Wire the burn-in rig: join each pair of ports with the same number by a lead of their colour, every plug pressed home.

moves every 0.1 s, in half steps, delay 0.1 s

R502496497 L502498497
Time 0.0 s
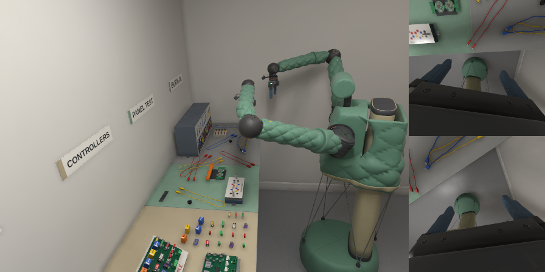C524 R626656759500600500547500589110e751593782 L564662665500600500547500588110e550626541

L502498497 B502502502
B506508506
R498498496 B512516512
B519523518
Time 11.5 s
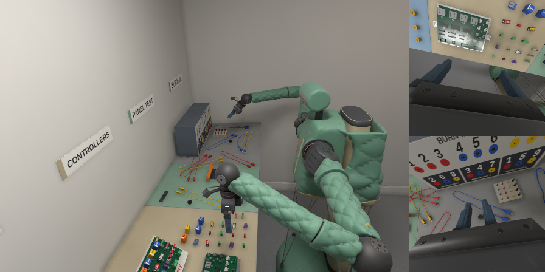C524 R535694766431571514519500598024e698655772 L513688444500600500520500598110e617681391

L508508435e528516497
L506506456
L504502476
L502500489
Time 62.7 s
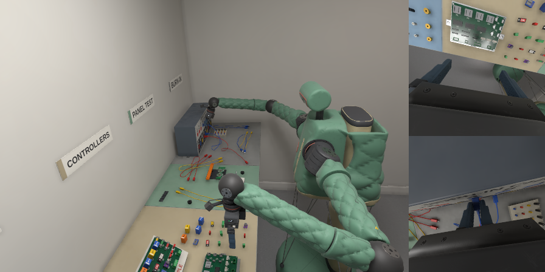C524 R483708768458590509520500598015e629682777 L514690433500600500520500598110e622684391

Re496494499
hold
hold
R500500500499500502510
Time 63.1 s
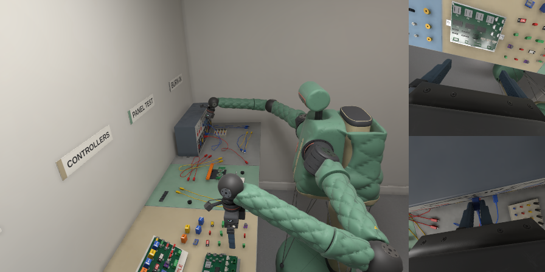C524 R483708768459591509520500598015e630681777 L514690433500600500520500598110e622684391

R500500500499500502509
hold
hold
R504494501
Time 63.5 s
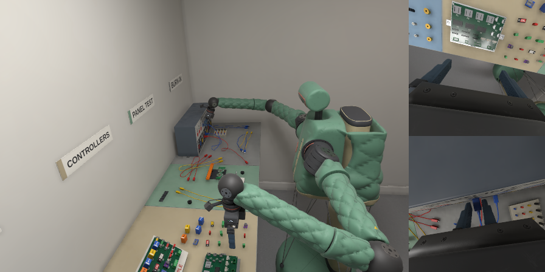C524 R483708768458590508520500598024e630681777 L514690433500600500520500598110e622684391

R511482498
R518470495
R531460490500492500500
R544458481500482500500
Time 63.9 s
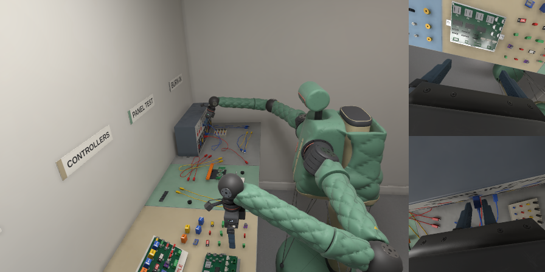C524 R485704768458590508519500598024e633680778 L514690433500600500520500598110e622684391

R550474473500472500500
R547494469500464500500
R545510465500460500500
R544516467500462500500
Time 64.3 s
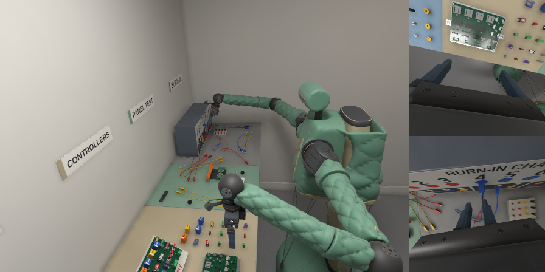C524 R495700762457590499497500600024e642679779 L514690433500600500520500598110e622684391

R542518466500462500500
R543516469498462499500
R544518467498462499500
R546516468500462500500
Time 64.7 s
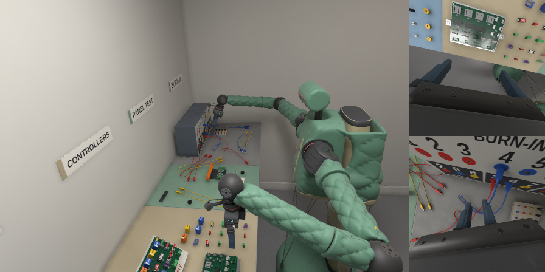C524 R504705755459590487470500595024e650679780 L514690433500600500520500598110e622684391

R545516465500460500500
R544516467498462499500
R544516467498462499500
R545516470500462500500
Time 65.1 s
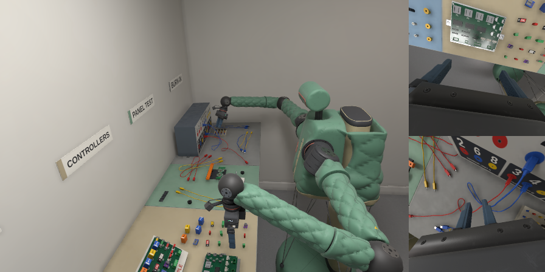C524 R513708747464590476444500583024e656679780 L514690433500600500520500598110e622684391

R546516468500462500500
R546516468500462500500
R547516469500462500500
R548516468500462500500
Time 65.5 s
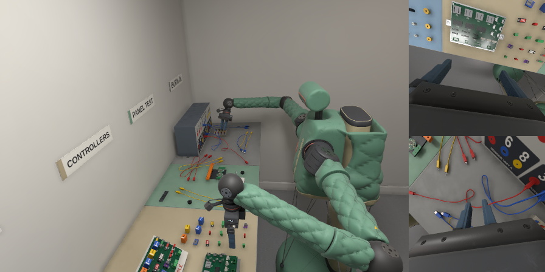C524 R522712741472590468424499565024e662678780 L514690433500600500520500598110e622684391

R546516468498462499500
R546516468498460499500
R547516469500460500500
R546516471501462498500
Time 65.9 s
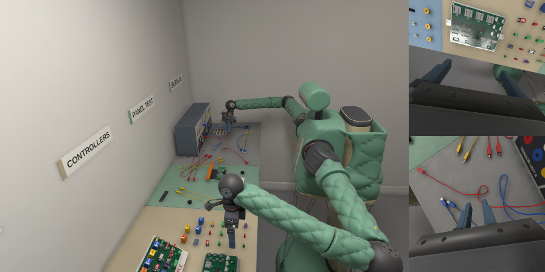C524 R531716734483590461409500540024e665678780 L514690433500600500520500598110e622684391

R547516469501462498500
R546516471500462500500
R546516471500462500500
R546518471500462500500
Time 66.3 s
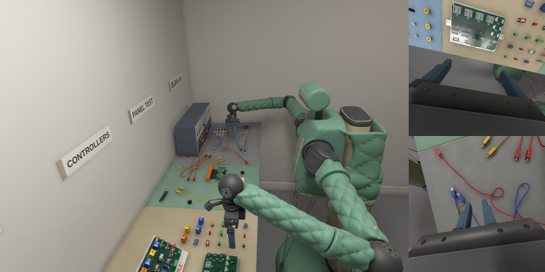C524 R541720727494591458401500513024e667677780 L514690433500600500520500598110e622684391

R546520471500462500500
R545522473498462499500
R544532474498464499500
R539542478500468500500
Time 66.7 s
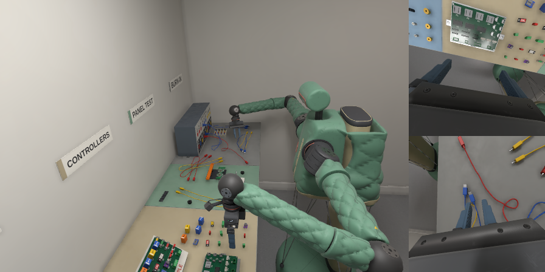C524 R550725721506590458401500485024e668677779 L514690433500600500520500598110e622684391

R526548486500480500500
R514550493500490500500
R506540499
R503526499
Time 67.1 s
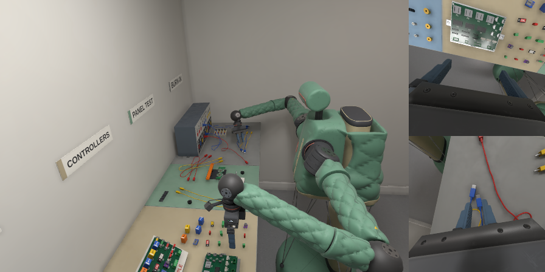C524 R555736718512591459404500472024e668679779 L514690433500600500520500598110e622684391

hold
R502500501
hold
hold
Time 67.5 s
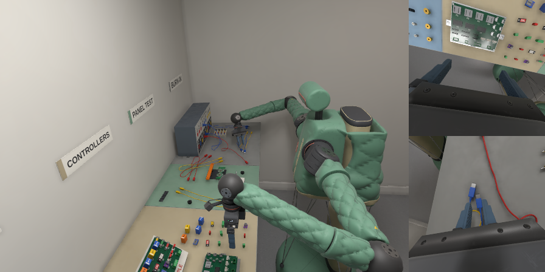C524 R555738718512591459404500472024e668679779 L514690433500600500520500598110e622684391

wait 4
R502498501
hold
hold
R502508501500504500500
R500518500500508500500
R500528500500510500500
R500532500500508500500
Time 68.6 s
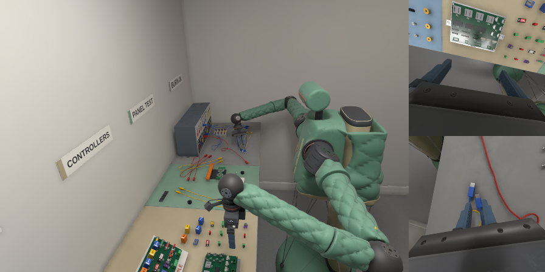C524 R554741718510591459403500476024e669679779 L514690433500600500520500598110e622684391

R500532500500506500500
R500526500
R502518501
R503514499
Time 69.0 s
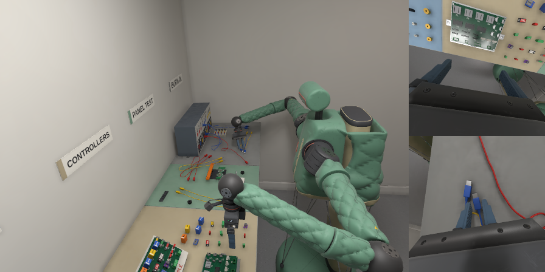C524 R554747718509591458402500480024e668680779 L514690433500600500520500598110e622684391

R503508499
hold
R502500501
R502498501500500500476
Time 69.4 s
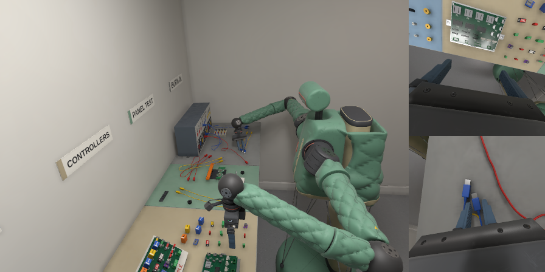C524 R554749718509591459402500480024e668680779 L514690433500600500520500598110e622684391

R502498501
hold
hold
hold
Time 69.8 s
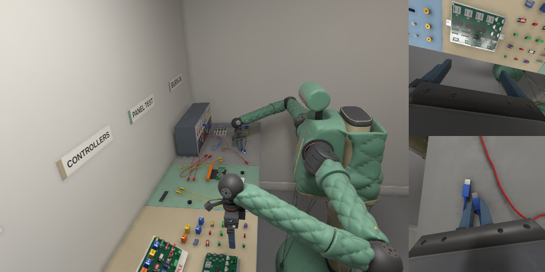C524 R554749718509591459402500480015e668680779 L514690433500600500520500598110e622684391

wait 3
R503482499
R502462501
R499434502500504500500
R496414502500510500500
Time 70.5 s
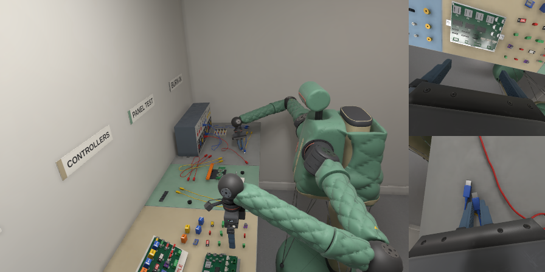C524 R554744718509591459402500480015e669679779 L514690433500600500520500598110e622684391

R489408502500520500500
R480416501499530502500
R474432502499536502500
R473444504500538500500
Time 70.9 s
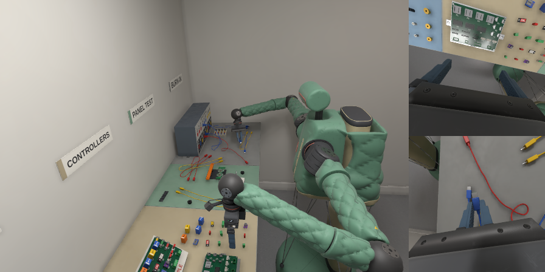C524 R551726718501591458400500497015e671676779 L514690433500600500520500598110e622684391

R475450505500540500500
R474452506500540500500
R472456505499538502500
R468462508499538502500
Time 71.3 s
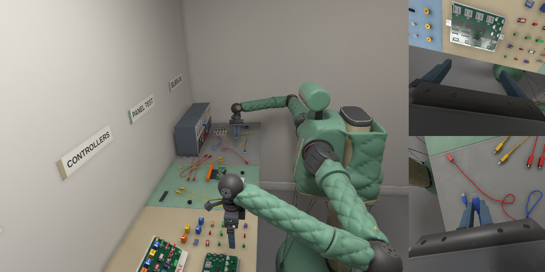C524 R545716719490591459403500526015e671676779 L514690433500600500520500598110e622684391

R464470507500538500500
R458478508500540500500e474502502 Le493498500
R453486509500540500500e469504503
R451492512500540500500e467504502 Le493498500
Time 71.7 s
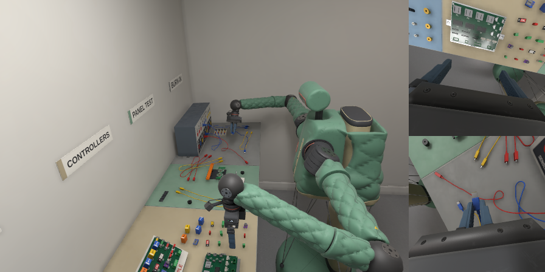C524 R536710721478591464415500552015e666676780 L514690433500600500520500598110e622684391

R452498511500538500500
R447496510501540503500
R449498511502540501500
R448498513500540500500
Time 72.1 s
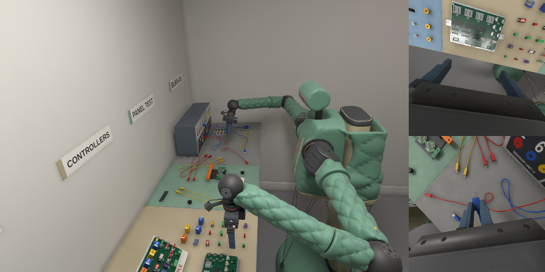C524 R525710723469591472433500574015e659678780 L514690433500600500520500598110e622685391

R448496513500538500500
R449498511501538503500
R453502512502538501500
R453506512500540500500e451506498
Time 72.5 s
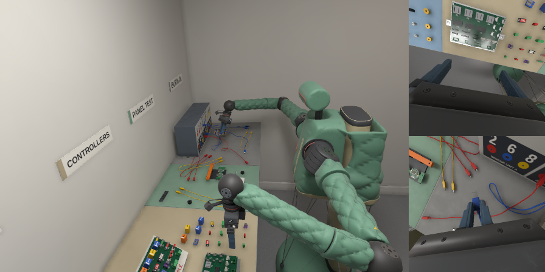C524 R514710726462591481456500590015e650680780 L514690433500600500520500598110e622685391

R456512511500540500500
R461520512502540501500
R466528511502538501500
R469536510499538502500
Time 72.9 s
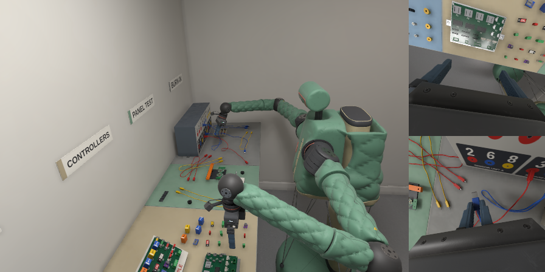C524 R504714728459591494485500599015e642682779 L514690433500600500520500598110e622685391

R471540511500538500500
R469544510500536500500
R463548511502532501500
R461550512502524501500
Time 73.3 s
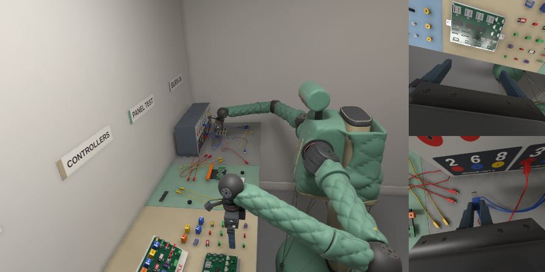C524 R497723730458591505512500599015e634686778 L514690433500600500520500598110e622685391

R464546510500514500500
R468538508
R478526507
R488516504
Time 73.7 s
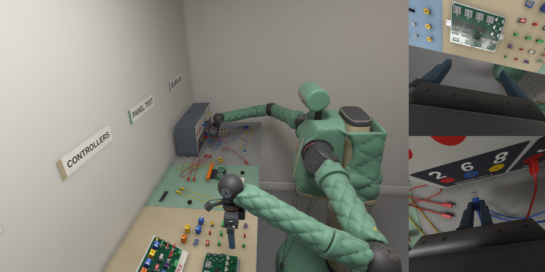C524 R489733732459591508520500598015e628690776 L514690433500600500520500598110e622685391

R495506504
R499500502
hold
hold
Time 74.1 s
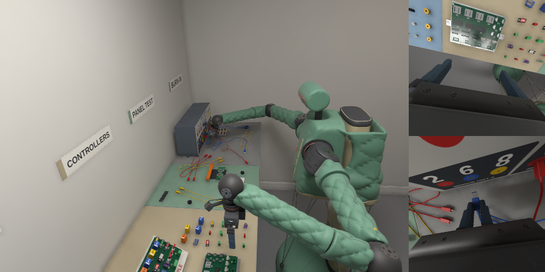C524 R487735732459591508520500598015e627690776 L514690433500600500520500598110e622685391

R493498503e485496497
R482498505
R474498506
R471498507
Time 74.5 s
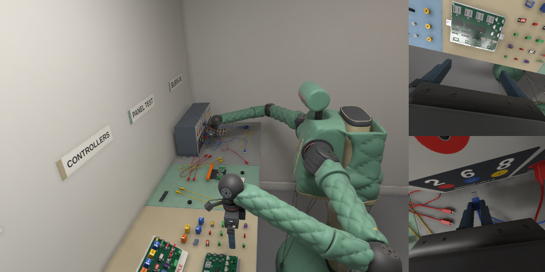C524 R485735733459591508520500598015e624690775 L514690433500600500520500598110e622685391

R478498507
R487498505
R491496503
R492496502
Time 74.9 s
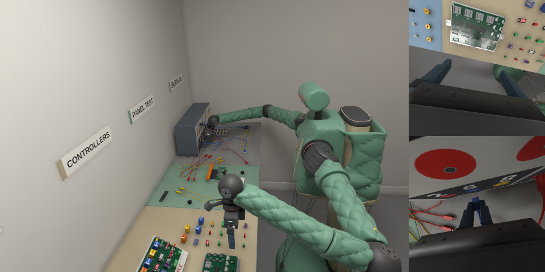C524 R480735734459591508520500598015e620691774 L514690433500600500520500598110e622685391

R493498503
R493498503
hold
R496498502501500503500
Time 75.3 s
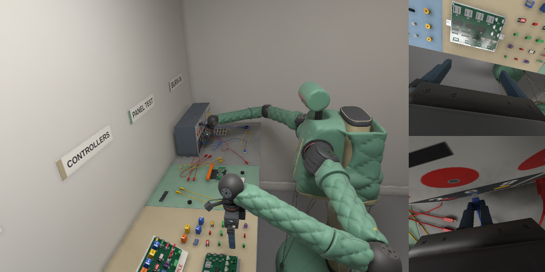C524 R479735734460591509520500598015e619691774 L514690433500600500520500598110e622685391

hold
hold
R489498505
R481500507499500504500
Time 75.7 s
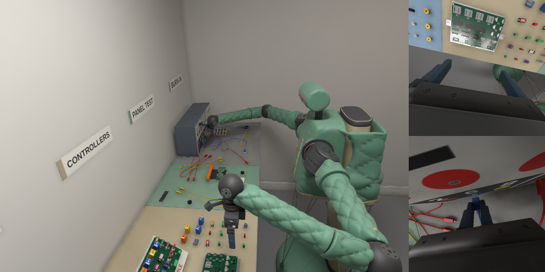C524 R479735734459591509520500598015e619691774 L514690433500600500520500598110e622685391

R478502507500500507500
R476502508500500510500
R478502507502500508500
R484502506
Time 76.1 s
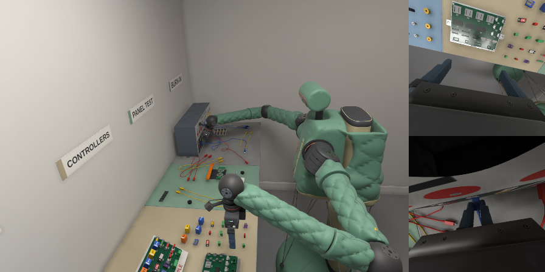C524 R477735735458590508520500598015e618692773 L514690433500600500520500598110e622685391

R492500504502500504500
R501498503500500500500
R503498502
hold
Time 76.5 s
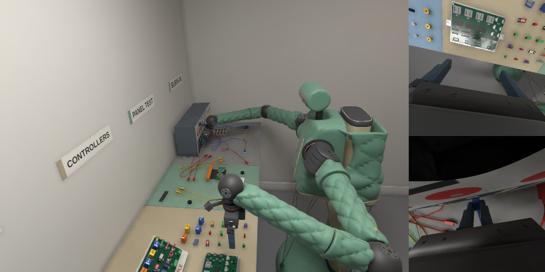C524 R477735735459591509520500598015e618691774 L514690433500600500520500598110e622685391

hold
R502498501500500500510
R502498501500500500509
hold
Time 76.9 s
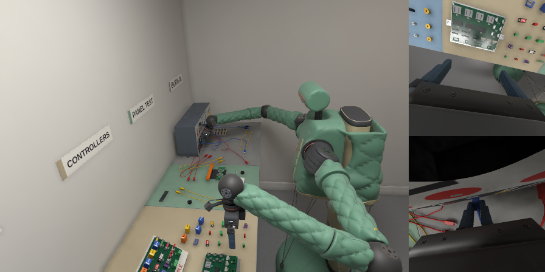C524 R477735735459591509520500598015e618691774 L514690433500600500520500598110e622685391

R502498501
R504490501
R513476499
R525460502500502500500
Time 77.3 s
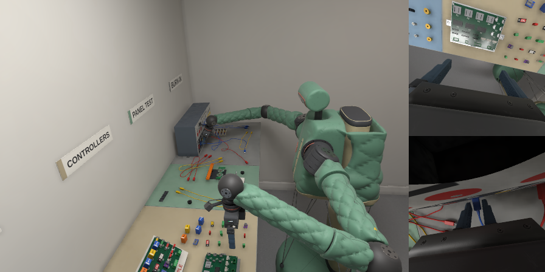C524 R477734735459591509520500598024e619691774 L514690433500600500520500598110e622685391

R539448510500508500500
R554448524500518500500
R563460535500528500500e546474514
R568472549500536500500e547478513
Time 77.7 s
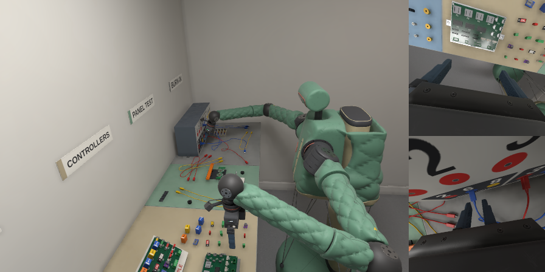C524 R486724738460591513529500596024e627686776 L514690433500600500520500598110e622685391

R568480553500538500500 Le493488500
R568488553500538500500
R570490554500538500500
R571494553500538500500
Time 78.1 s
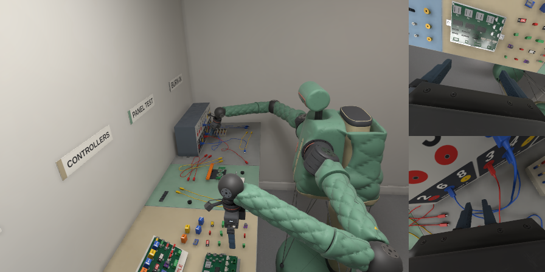C524 R500720748464590523554500584024e639683779 L514690433500600500520500598110e622684391

R569494551500538500500
R571498553500538500500
R569498551500536500500
R571498553498538499500
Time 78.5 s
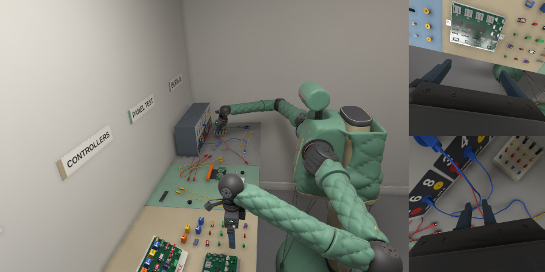C524 R514720759472590532575500566024e651680780 L514690433500600500520500598110e622684391

R571498553498538499500
R572498551500538500500
R570498550500538500500
R572498551500538500500
